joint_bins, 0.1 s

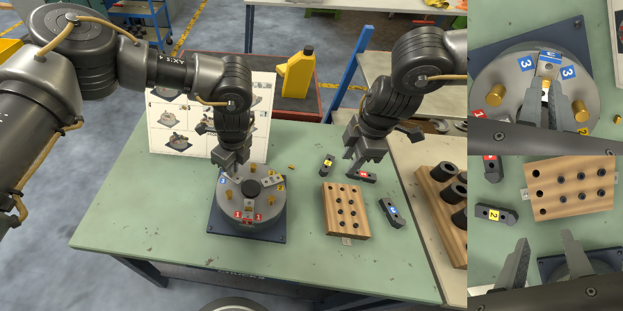R joints 111 41 -122 114 -68 7 75, 480 -304 171, 0 0 -100, -100 9 0, 38. L joints 97 -2 -111 89 -69 7 53, 494 1 118, 0 0 -100, 78 -62 0, 9. Torso joints 842. Base. Camera 126 -1 651, 62 0 -78, -1 -100 0

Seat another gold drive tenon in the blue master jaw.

128 128 128 128 128 128 128 88 128 128 128 128 128 128 128 0 128 128 128 128
